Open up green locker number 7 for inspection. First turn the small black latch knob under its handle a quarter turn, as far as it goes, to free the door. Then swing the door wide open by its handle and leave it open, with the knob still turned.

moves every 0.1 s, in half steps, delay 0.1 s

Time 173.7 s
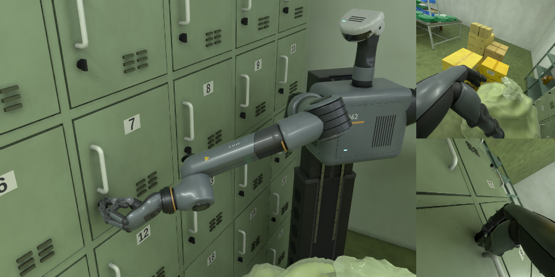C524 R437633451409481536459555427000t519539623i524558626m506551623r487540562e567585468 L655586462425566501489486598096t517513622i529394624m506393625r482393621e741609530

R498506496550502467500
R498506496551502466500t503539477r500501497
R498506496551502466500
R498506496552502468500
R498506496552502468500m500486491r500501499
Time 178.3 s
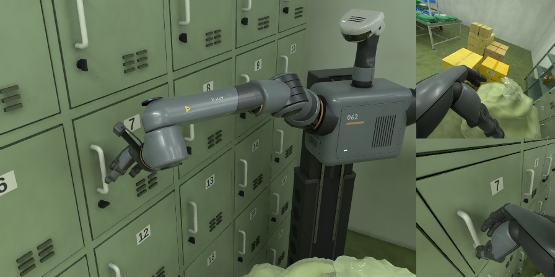C524 R443611450426567509512500599028t517525624i526570625m506569625r487540567e544575477 L655586462425566501489486598096t517513622i529394624m506393625r482393621e741609530

R472500504t500505500i499493500m500495500
R482500503t500505500i499493500m500495500
R492498502t500506500i499493500m500495500
R496498502t500506500i499494500m500495500
R497500501t500506500i499493500m500495500
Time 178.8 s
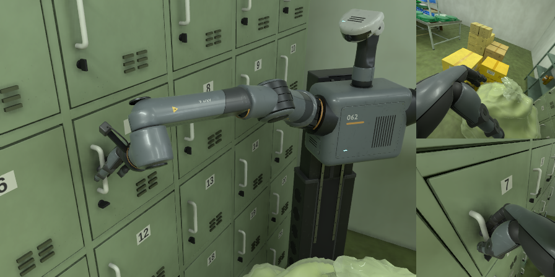C524 R437611451426567509512500599011t517533624i525559625m506561625r487540567e537579479 L655586462425566501489486598096t517513622i529394624m506393625r482393621e741609530

Rt500506500i499493500m500497500
Rt500506499m500500499
Rt500502499i500497499m500498499
Rt502517493i499489495m500491496r500500499
Rt504532484i499482491m500483492r500500497
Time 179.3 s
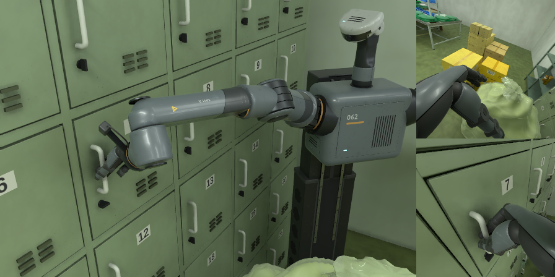C524 R437611451426567509512500599003t517537624i524554626m506559625r487540567e537579479 L655586462425566501489486598096t517513622i529394624m506393625r482393621e741609530

Rt506541476i498478488m500479488
R507500497t506539477i498481490r500500497
R512500496500498500500r500500497e506490501
R519498493r500500497
R528498489499496497500r500500497
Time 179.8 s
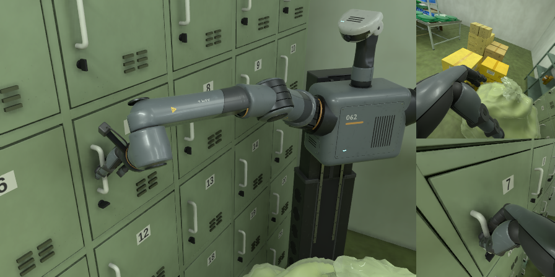C524 R436611451426567509511500599000t516540623i524550624m506558624r487540562e537578479 L654586462425567501489486598096t517513622i529394624m506393625r482393621e741609530

R541498483499494497500
R557498476499492497500i498481490m500480489r500501497
R587498468499488497500
R596498472499486497500
R597498479499486495500t508537478r500501498
